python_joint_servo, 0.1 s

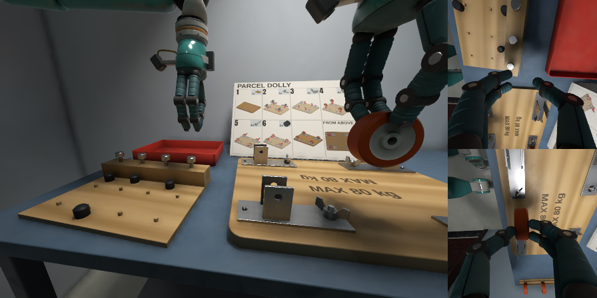R joints 114 65 -64 124 107 -102 87, 387 -148 159, 0 -11 -99, 100 0 0, 19, tips 0 -19 145, 12 17 146, -12 17 147. L joints 113 56 -70 98 -81 96 68, 509 115 134, 0 1 -100, 100 1 0, 34, tips 0 26 146, 12 -25 147, -12 -25 147. Torso joints 402. Base. Camera 191 12 159, 96 12 -25, 13 -99 0
right.servo_j([1.992, 1.138, -1.124, 2.172, 1.859, -1.777, 1.516])
right.gripper.move(0.019)
right.move_thumb(0.000, -0.019, 0.145)
right.move_index(0.012, 0.017, 0.146)
right.move_middle(-0.012, 0.017, 0.147)
left.servo_j([1.973, 0.986, -1.220, 1.712, -1.417, 1.669, 1.188])
left.gripper.move(0.034)
left.move_thumb(0.000, 0.026, 0.146)
left.move_index(0.012, -0.025, 0.147)
left.move_middle(-0.012, -0.025, 0.147)
torso.move(0.402)
base.move(0.000, 0.000, 0.000)

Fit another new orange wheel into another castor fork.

right.servo_j([2.040, 0.977, -1.152, 2.112, 1.855, -1.763, 1.622])
right.gripper.move(0.004)
right.move_thumb(0.000, -0.008, 0.142)
right.move_index(0.012, 0.008, 0.144)
right.move_middle(-0.012, 0.008, 0.144)
left.servo_j([1.972, 0.986, -1.220, 1.712, -1.418, 1.668, 1.187])
left.move_middle(-0.012, -0.024, 0.147)
